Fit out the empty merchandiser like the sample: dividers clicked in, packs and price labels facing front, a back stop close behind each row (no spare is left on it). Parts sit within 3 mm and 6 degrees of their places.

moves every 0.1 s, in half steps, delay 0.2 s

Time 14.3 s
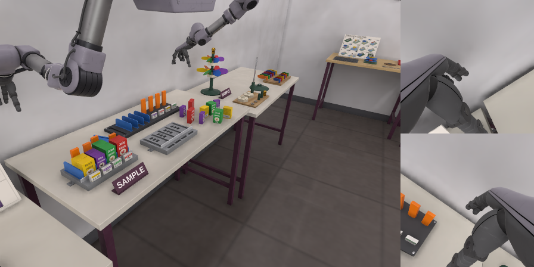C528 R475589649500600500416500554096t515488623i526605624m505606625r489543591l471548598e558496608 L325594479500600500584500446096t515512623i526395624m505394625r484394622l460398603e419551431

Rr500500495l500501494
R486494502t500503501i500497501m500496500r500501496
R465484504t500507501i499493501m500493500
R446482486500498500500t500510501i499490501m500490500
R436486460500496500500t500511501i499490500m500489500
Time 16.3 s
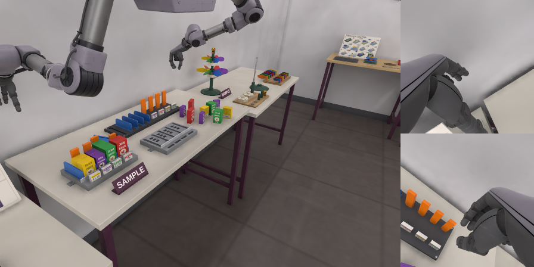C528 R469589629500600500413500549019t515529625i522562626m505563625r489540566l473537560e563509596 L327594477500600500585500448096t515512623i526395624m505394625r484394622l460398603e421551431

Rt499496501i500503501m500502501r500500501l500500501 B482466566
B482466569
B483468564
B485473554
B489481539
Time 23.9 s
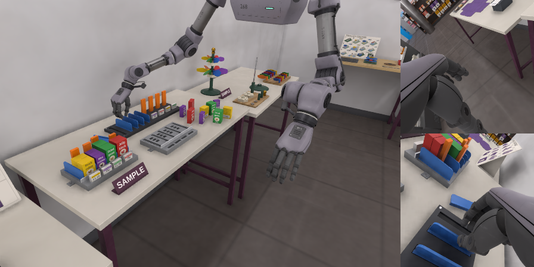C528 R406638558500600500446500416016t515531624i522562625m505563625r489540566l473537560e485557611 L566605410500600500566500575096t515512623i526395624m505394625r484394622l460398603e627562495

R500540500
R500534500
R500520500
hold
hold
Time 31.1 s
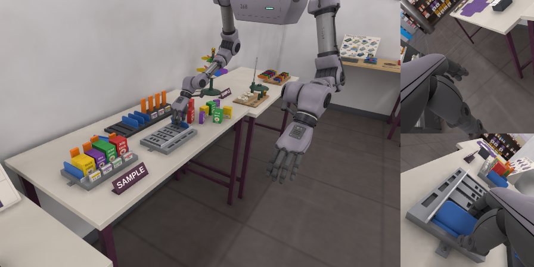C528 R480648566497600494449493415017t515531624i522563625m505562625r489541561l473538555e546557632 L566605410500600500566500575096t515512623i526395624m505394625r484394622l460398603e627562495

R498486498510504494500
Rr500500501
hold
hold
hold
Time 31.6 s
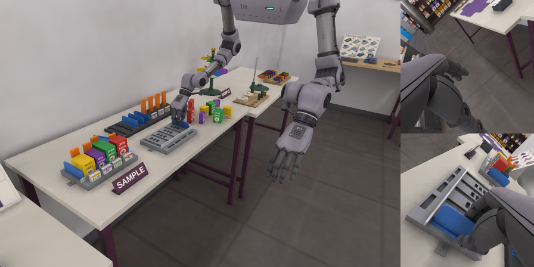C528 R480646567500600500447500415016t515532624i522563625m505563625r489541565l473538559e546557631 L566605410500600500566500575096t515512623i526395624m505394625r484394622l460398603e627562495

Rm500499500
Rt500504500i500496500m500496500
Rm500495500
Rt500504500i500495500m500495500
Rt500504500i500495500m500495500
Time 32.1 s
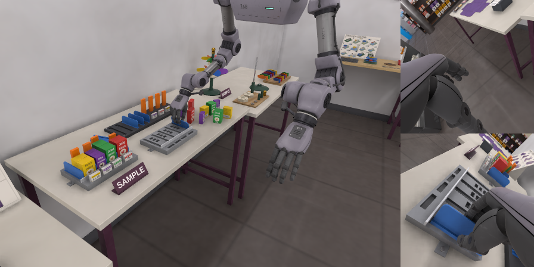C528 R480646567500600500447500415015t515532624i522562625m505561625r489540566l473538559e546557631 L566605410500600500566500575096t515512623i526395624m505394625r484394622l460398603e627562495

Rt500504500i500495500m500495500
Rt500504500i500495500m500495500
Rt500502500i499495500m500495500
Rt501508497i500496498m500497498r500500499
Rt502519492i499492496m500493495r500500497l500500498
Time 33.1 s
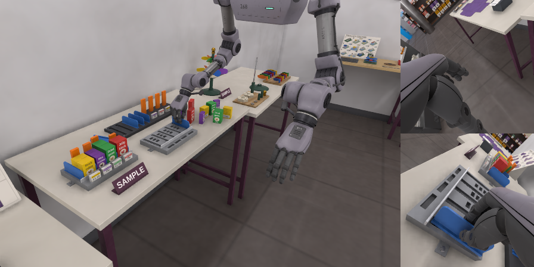C528 R480646567500600500447500415000t515540623i521554625m505553625r489541563l473538557e546557631 L566605410500600500566500575096t515512623i526395624m505394625r484394622l460398603e627562495

hold
Rr500501497l500501498
hold
R500494500r500501498l500501498
R500484500
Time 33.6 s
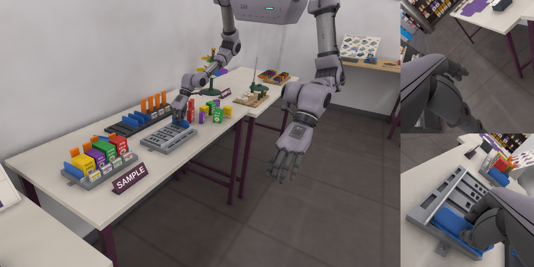C528 R480646567500600500447500415000t515540623i521554625m505553625r488541559l473538554e546557631 L566605410500600500566500575096t515512623i526395624m505394625r484394622l460398603e627562495

R500478500r500501498l500501498
R500480500
R500486500
R500494500
hold
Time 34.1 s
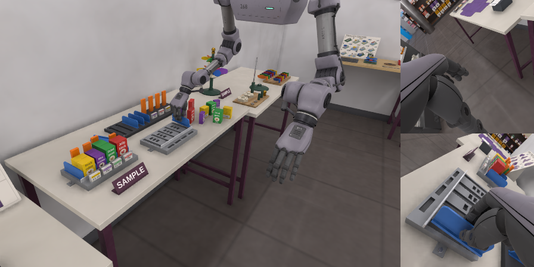C528 R480643567500600500447500415000t515540623i521554625m505553625r488542556l472539552e547556633 L566605410500600500566500575096t515512623i526395624m505394625r484394622l460398603e627562495

hold
R498508496506496496500
R494516494512490492500
R492516492514490490500
R494516496514490492500
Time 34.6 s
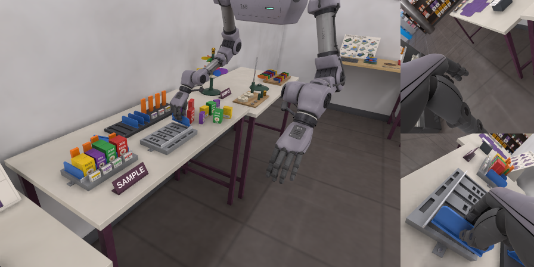C528 R480642567501600502448502415000t515540623i521554625m505553625r488543555l472540551e547557632 L566605410500600500566500575096t515512623i526395624m505394625r484394622l460398603e627562495

R498514498510494494500
R500510498
R506506498
R508502496
R504502498498500498500
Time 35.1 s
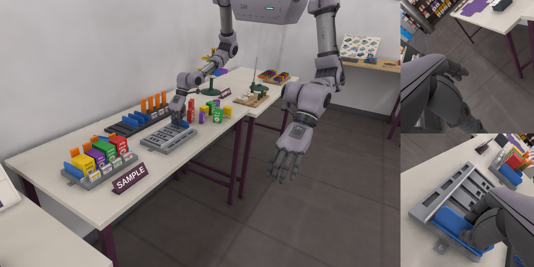C528 R479646566507599511454513412000t515540623i521554625m505553625r488543555l472540551e542560628 L566605410500600500566500575096t515512623i526395624m505394625r484394622l460398603e627562495

R498504500496500496500
R498504498496500498500
R498502496494500502500
R502502502486500508500
R504504508478500514500
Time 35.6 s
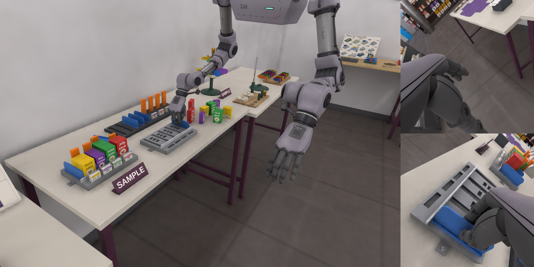C528 R480647565508599510454513412000t515540623i521554625m505553625r488543555l472540551e542560628 L566605410500600500566500575096t515512623i526395624m505394625r484394622l460398603e627562495

R506506510480500514500
R504506508484502510500
R502504504
R502504502498500502500
R500502500
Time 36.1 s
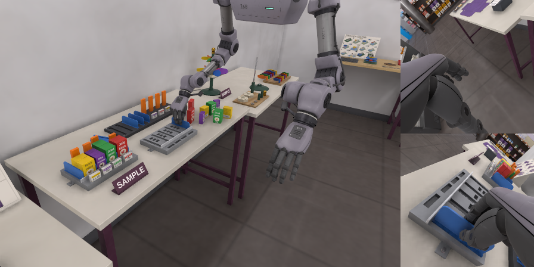C528 R480648566499600495453495412000t515540623i521554625m505553624r488543555l472540551e544557633 L566605410500600500566500575096t515512623i526395624m505394625r484394622l460398603e627562495

hold
Rt503519492i499489495m500491495
Rt501506498i500496499m500497499
Rt500499500i500501500m500501500
hold
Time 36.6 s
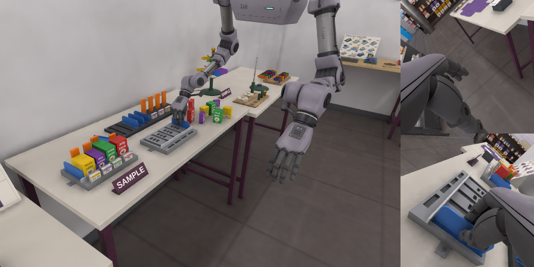C528 R480648566498600494453493412000t515540623i521554625m505553624r488543555l472540551e544557633 L566605410500600500566500575096t515512623i526395624m505394625r484394622l460398603e627562495

Ri500501500m500501500
Rt500500499i500501500m500501500
R500502500t500498500i500503500m500503500
Rt500493500i501507500m500507500r500499503l500499502
Rt500492501r500498506l500499504
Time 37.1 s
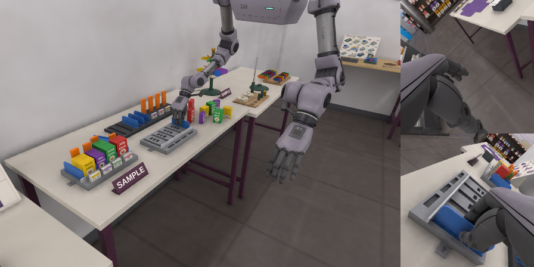C528 R480648566498600494453494412003t515538623i521556625m505555625r488543555l472540551e544557633 L566605410500600500566500575096t515512623i526395624m505394625r484394622l460398603e627562495

Rt500495501r500497507l500499504
R500498500i500501500r500499506l500499505
R500492500506508498500r500500505l500499504
R500486500512516496500t500501500m500501500l500499504
R500488498510512496500
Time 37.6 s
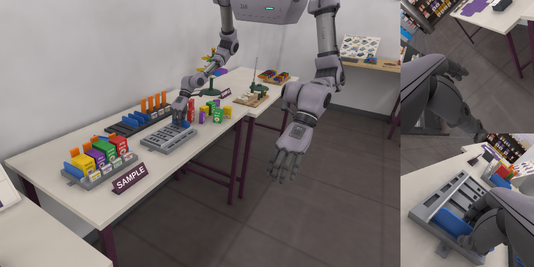C528 R480648566498600494453494412017t515531624i522563625m505562625r489540563l473538556e544557633 L566605410500600500566500575096t515512623i526395624m505394625r484394622l460398603e627562495

hold
hold
hold
Rt500502500i500498500m500499500
Rt500505500i500495500m500496500
Rt500505500
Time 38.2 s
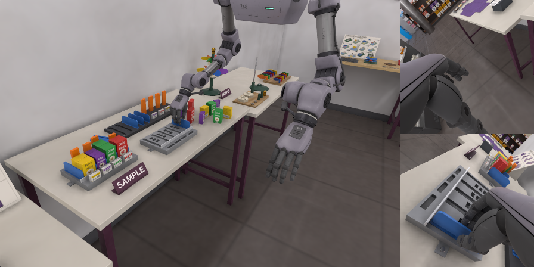C528 R480646566500600500447500415016t515531624i522563625m505563625r489540566l473537560e546557631 L566605410500600500566500575096t515512623i526395624m505394625r484394622l460398603e627562495

Rt500505500i499495500m500496500
Rt500505500i499495500m500496500
Rt500505500i499494500m500496500
Rt500505500i499494500m500495500
Rt500500499i500499499m500495500
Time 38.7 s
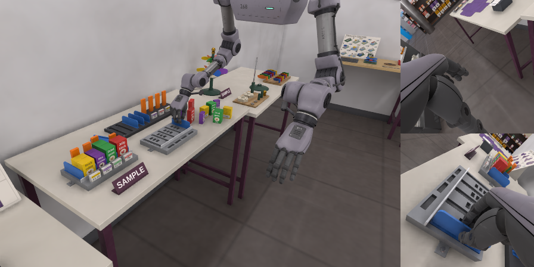C528 R480646566500600500447500415004t515538625i521556626m505557625r489540566l473537560e546557631 L566605410500600500566500575096t515512623i526395624m505394625r484394622l460398603e627562495

Rt501504499i500497499m500499500
R500502500t502515495i499492497m500497498r500500499l500500499
Rt503526490i499487495m500493495r500500497l500500497
Rt504531486i499483493m500488493
Rr500500497
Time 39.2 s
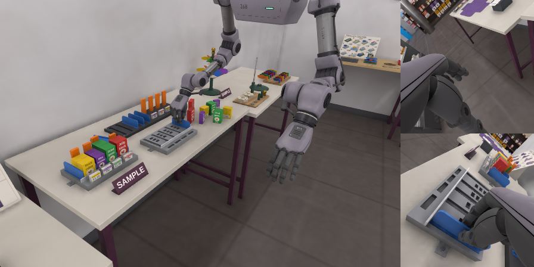C528 R480646566500600500447500415001t515538625i521554626m505554626r489540566l473537560e546557631 L566605410500600500566500575096t515512623i526395624m505394625r484394622l460398603e627562495

Ri499483492r500500497l500500498
Rm500488493l500500498
Rr500500497l500500498
Rl500500498
Rr500501497l500501498
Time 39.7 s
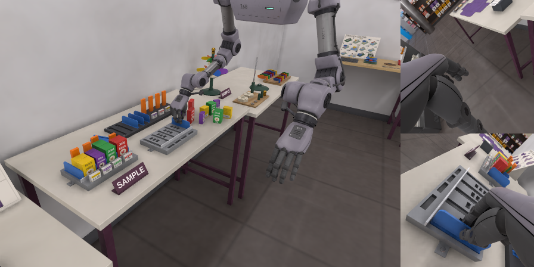C528 R480646566500600500447500415000t514541625i521553626m505554625r489540561l473537556e546557631 L566605410500600500566500575096t515512623i526395624m505394625r484394622l460398603e627562495

hold
R500498500
R500492500r500501498l500501498
R500484500
R500478500
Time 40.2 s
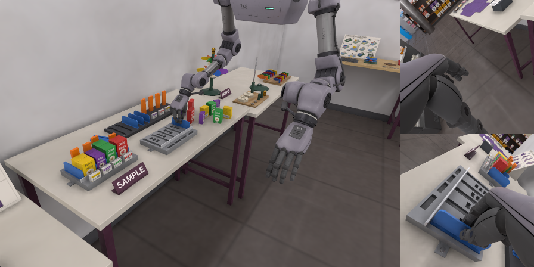C528 R480646566500600500447500415000t514541625i521553626m505554625r488541557l473538553e546557631 L566605410500600500566500575096t515512623i526395624m505394625r484394622l460398603e627562495

R500480500
R500488500r500501500l500501499
hold
hold
hold
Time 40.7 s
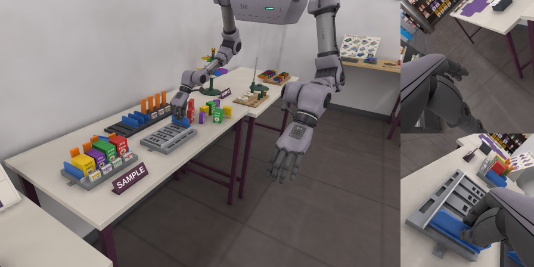C528 R480642566500600500447500415000t514541625i521553626m505554625r488542556l472539551e547556633 L566605410500600500566500575096t515512623i526395624m505394625r484394622l460398603e627562495

R494510494516502494500
R490518490528502490500
R492516488522500492500
R498512498
R504508500
R506504496
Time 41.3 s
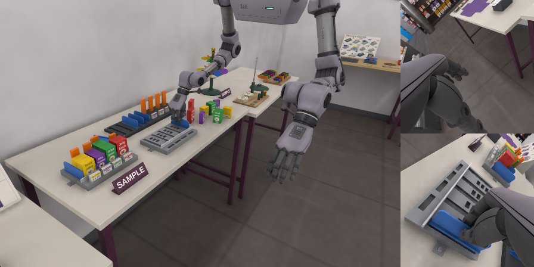C528 R479644565505599513447514417000t514541625i521553626m505554625r488543556l472540550e546560626 L566605410500600500566500575096t515512623i526395624m505394625r484394622l460398603e627562495

R504502496500502498500
R500502500498502496500
R502502500496500496500t505527487i498481492m500486493
R502502500494500500500
R504504506486500508500
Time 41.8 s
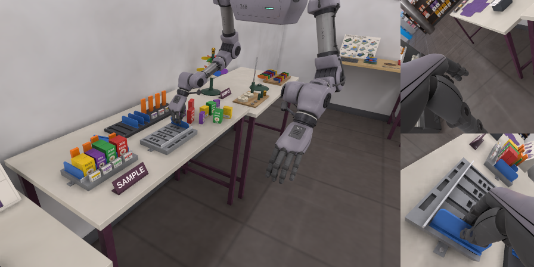C528 R479645565506599514446515417000t514542624i521555626m505555625r488543556l472540550e545560625 L565605410500600500566500575096t515512623i526395624m505394625r484394622l460398603e627562495

R510506512478500514500
R512506516478500514500t505525488i498478490m500485491
R512508516484500510500i498479492m500484491
R510508516
hold
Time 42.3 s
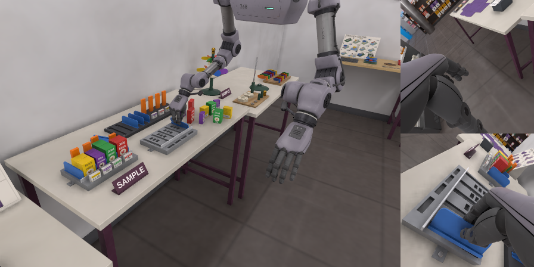C528 R479646565499600500446500416000t514543624i521558627m505556626r488543556l472540550e547558630 L565605410500600500566500575096t515512623i526395624m505394625r484394622l460398603e627562495

Rt505522489i498476490m500483490
hold
Rt504517493i498481494m500487493
Rt501506498i500495499m500495498
Rt499500500i500501500m500501500
R508508512t500499500i500499500
Rt500498500i500499499
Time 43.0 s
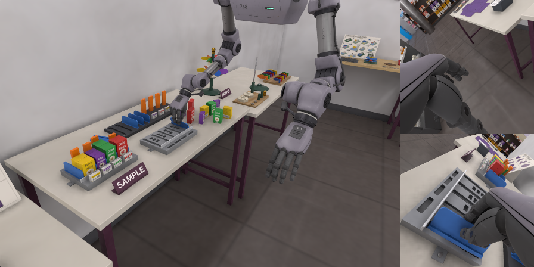C528 R479646565497600497446496416001t515544623i522562628m505558627r488543556l472540550e547557631 L565605410500600500566500575096t515512623i526395624m505394625r484394622l460398603e627562495

Rt500497500m500499499
Rt500496500i500499499m500501499
Rt500492501i500502498m500504498r500499503l500499503
Rt500491501i500500497m500505498r500499505l500499504
Ri500498497m500503498r500499505l500499504
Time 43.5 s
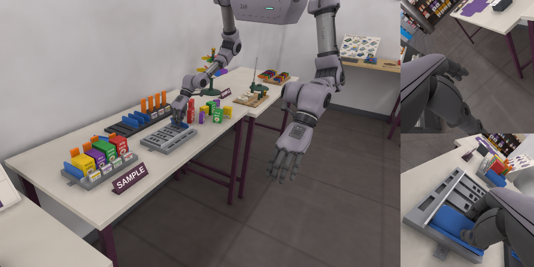C528 R480646566497600497446495416006t514542623i522565628m505561627r488543556l472540550e547557631 L565605410500600500566500575096t515512623i526395624m505394625r484394622l460398603e627562495

Rt500496501i500496498r500499505l500499505
R500496500502500498500i500495499m500499500r500499505l500499504
R500494498506498494500t501499500i500495499m500498500r500499504l500499504
R498494498i499494499r500499503
R500496500m500498500
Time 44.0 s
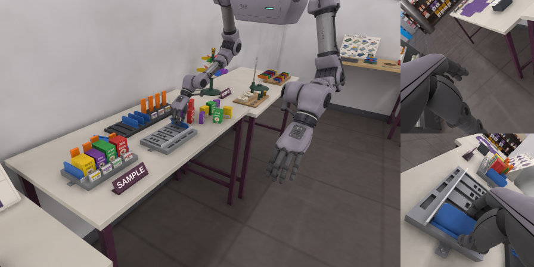C528 R480647566498600498446497416019t514532625i522566625m505566625r489541563l473538557e547557631 L566605410500600500566500575096t515512623i526395624m505394625r484394622l460398603e627562495

Rt500499500i499494499
hold
Rt500501500i500499499
Rt500504500i500501500m500500499
Rm500501500
Rt500504500m500499500
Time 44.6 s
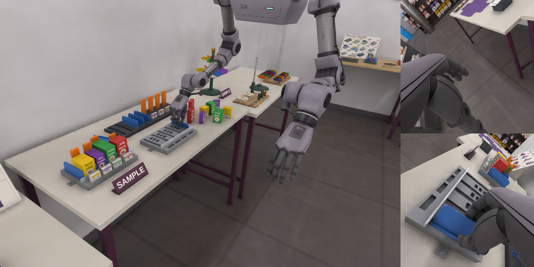C528 R480646566500600500447500415018t515532624i522565625m505565625r489540566l473538559e546557631 L566605410500600500566500575096t515512623i526395624m505394625r484394622l460398603e627562495

Rt500504500m500499500
Rt500504500i500499500m500499500
Rt500504500
Rt500504500
Rt500504500
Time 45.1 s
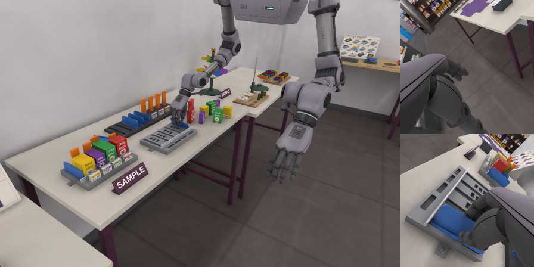C528 R480646566500600500447500415013t515538624i522567626m505566626r489540566l473538559e546557631 L566605410500600500566500575096t515512623i526395624m505394625r484394622l460398603e627562495

Rt500501500i500498499m500498499
Rt500505497i500494498m500495498r500500499l500500499
Rt501514493i499490497m500491496r500500497l500500498
Rt503522489i499486496m500487495l500500497
Rt503519491i499486496m500487495r500500497
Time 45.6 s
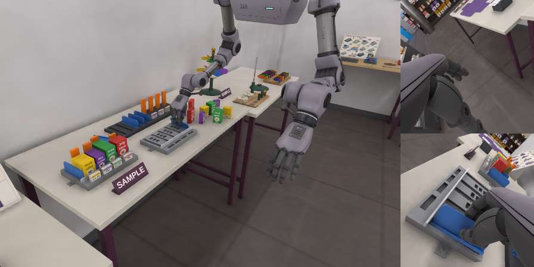C528 R480646566500600500447500415006t515544623i522565625m505565625r489540565l473538559e546557631 L566605410500600500566500575096t515512623i526395624m505394625r484394622l460398603e627562495

Rt503515492m500488495r500500497l500500498
Rl500500498
Rr500500497l500500498
Rr500501497l500500498
Rt502514493l500501498
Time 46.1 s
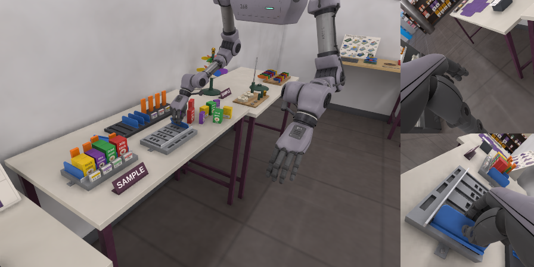C528 R480646566500600500447500415000t516550620i522564625m505563625r489540561l473538555e546557631 L566605410500600500566500575096t515512623i526395624m505394625r484394622l460398603e627562495

Rr500501498l500501498
hold
R502496504r500501498l500501498
R502490504
R502482504
R500474504i499486495m500487494r500501499l500501500
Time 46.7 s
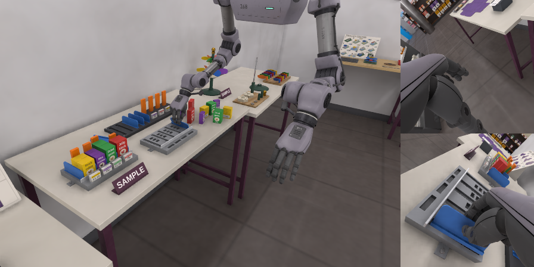C528 R480646566500600500447500415000t515550620i522564625m505563625r488542557l472539552e546557631 L566605410500600500566500575096t515512623i526395624m505394625r484394622l460398603e627562495

R500470502t503513493i499486495m500487494l500501500
R500470502m500486493
hold
Rt502508495
hold
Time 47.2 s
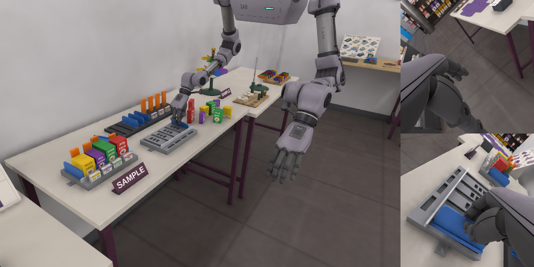C528 R480644566501600501446502416000t516557617i522568626m505567628r488543555l472540551e547557632 L566605410500600500566500575096t515512623i526395624m505394625r484394622l460398603e627562495

R498476500494500504500
R502478506482498510500
R504480512468496515500
R506482518464496515500
R506482522468498513500t501506497
R506484520478500510500
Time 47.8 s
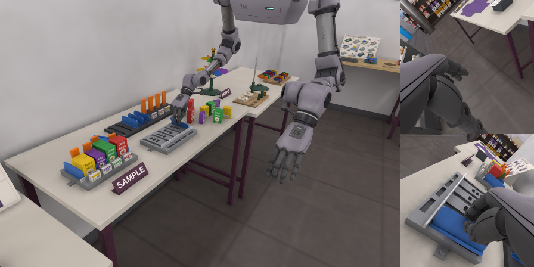C528 R480645566497600492448491415000t517558617i522569626m505567627r488543555l472540551e546555635 L566605409500600500566500575096t515512623i526395624m505394625r484394622l460398603e627562495

R506486516
R508486514i498479494
R512486510
R510486510494500500500
R508488512494500498500
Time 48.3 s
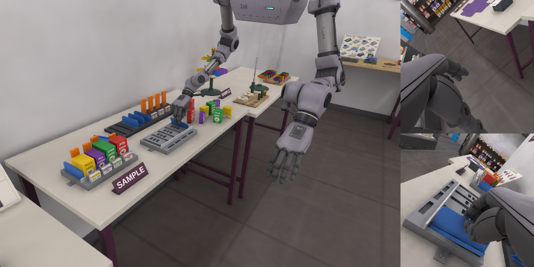C528 R480645567492597478449477417000t517558616i523572627m505567628r488543555l472540551e544553639 L565605409500600500566500575096t515512623i526395624m505394625r484394622l460398603e627562495

R506488510492500500500
R506490508492500502500
R508492510486498508500
R508492514484498510500
R510492514486500508500
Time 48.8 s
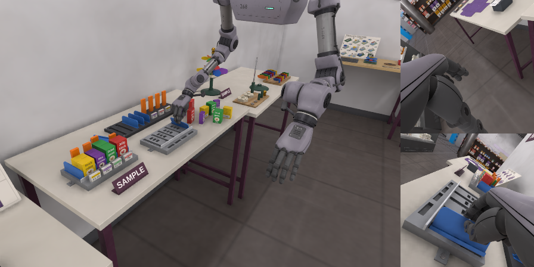C528 R481645567492596475448474419000t516558616i523572627m505567628r488543555l472540551e543553640 L565605410500600500566500575096t515512623i526395624m505394625r484394622l460398603e627562495

R510492514490498506500
R508490514492498504500
hold
hold
hold
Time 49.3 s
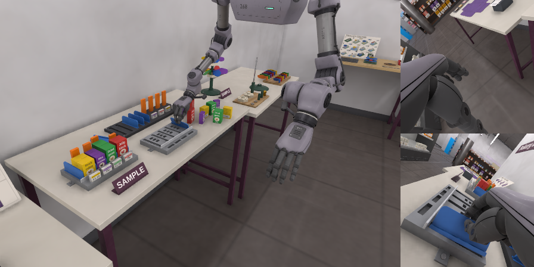C528 R481646567487593467450465421000t517560615i523575627m505569628r488543555l472540551e535551646 L565605409500600500566500575096t515512623i526395624m505394625r484394622l460398603e627562495

Rt500502499i499486497m500489496
Rt500501500i500499500m500499500
Rt500499500i500500499m500501500
Ri500499500
Rt500497501i500497500m500497499
hold
Ri499494500m500494498
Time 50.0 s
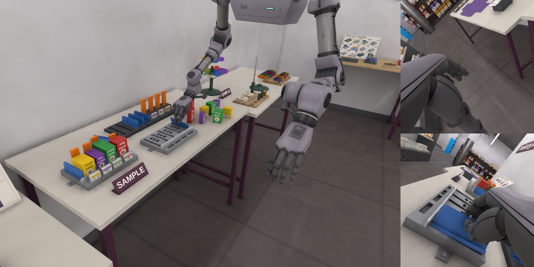C528 R481646568487593467450465421004t517560615i524582627m505575629r488543555l472540551e534550647 L566605410500600500566500575096t515512623i526395624m505394625r484394622l460398603e627562495

Ri499493499
Ri499492499m500492497
Ri499491499m500492497
Rm500491497
Ri499491499m500491496
Ri499490499m500491496
Ri499490499m500491496
R504488506500500502500i499490499m500491496
R504488504502500500500i499489499m500490496
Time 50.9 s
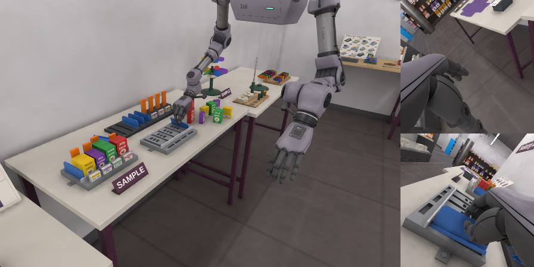C528 R481646568487593466450465421004t517558616i523580627m505573628r488543555l472540551e534550647 L566605409500600500566500575096t515512623i526395624m505394625r484394622l460398603e627562495

hold
Ri499489499m500490497
hold
hold
hold
Rt498481509i499488498m500490496r500497511l501497509
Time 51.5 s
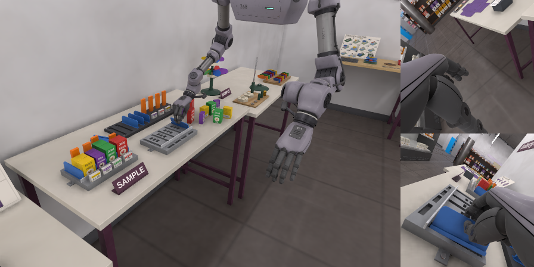C528 R481646567488594467450466420001t517558616i523577627m505571628r488543555l472540551e536551645 L565605409500600500566500575096t515512623i526395624m505394625r484394622l460398603e627562495

Rt498484508i499491498m500493497
Ri499492498m500494497
Rt500495501m500494497l500500502
Rt501504498i499488498m500490496r500500499l500500499
Rt502514494i499483497m500485494r500500497l500500497
Rt503523489i498478495m500480492
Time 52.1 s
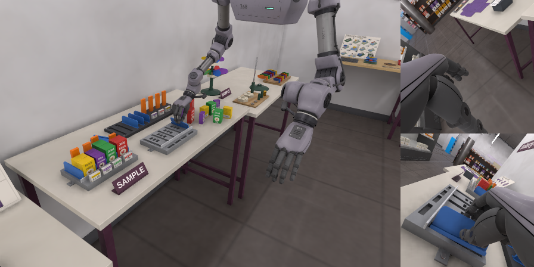C528 R481646567488594467450466420017t515542624i523577626m505571628r489540566l473537560e537551645 L565605409500600500566500575096t515512623i526395624m505394625r484394622l460398603e627562495

Ri498479495m500481492r500500497l500500497
Rt501510495m500483492r500500497l500500498
Rl500500498
Rr500500497l500500498
Rl500501498
